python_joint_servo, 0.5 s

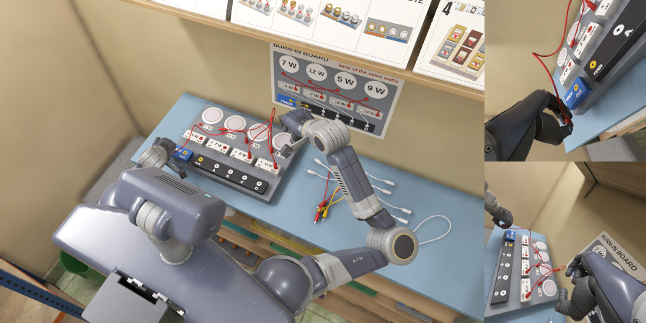R joints 34 83 -54 96 84 -75 3, 503 -32 308, 14 22 -97, 55 80 25, 13, tips 17 27 106, 18 66 107, 6 43 75, -10 40 66, -21 39 60. L joints 100 52 -94 127 18 -84 13, 377 411 82, -4 47 -88, -100 -9 0, 5, tips 15 -37 124, 24 -58 125, 6 -55 125, -10 -43 56, -22 -42 51. Torso joints 525. Base. Camera -107 -304 1202, 44 33 -83, 48 -87 -9
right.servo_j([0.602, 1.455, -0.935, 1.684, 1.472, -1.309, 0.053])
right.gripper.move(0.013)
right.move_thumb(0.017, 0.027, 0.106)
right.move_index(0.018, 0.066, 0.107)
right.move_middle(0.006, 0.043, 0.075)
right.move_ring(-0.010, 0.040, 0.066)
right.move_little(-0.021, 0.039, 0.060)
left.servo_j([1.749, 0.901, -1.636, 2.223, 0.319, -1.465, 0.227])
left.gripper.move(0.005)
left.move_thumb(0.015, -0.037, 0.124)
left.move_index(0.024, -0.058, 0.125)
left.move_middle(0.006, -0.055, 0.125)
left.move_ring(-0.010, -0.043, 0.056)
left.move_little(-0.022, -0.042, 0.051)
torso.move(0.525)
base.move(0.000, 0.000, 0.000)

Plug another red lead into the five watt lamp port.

right.servo_j([0.601, 1.456, -0.935, 1.682, 1.472, -1.309, 0.052])
right.move_index(0.017, 0.066, 0.108)
right.move_middle(0.006, 0.044, 0.074)
right.move_ring(-0.010, 0.041, 0.066)
left.servo_j([1.858, 1.028, -1.742, 2.248, 0.359, -1.367, 0.327])
left.gripper.move(0.000)
left.move_thumb(0.016, -0.049, 0.120)
left.move_index(0.023, -0.051, 0.123)
left.move_middle(0.006, -0.051, 0.123)
left.move_little(-0.021, -0.041, 0.051)
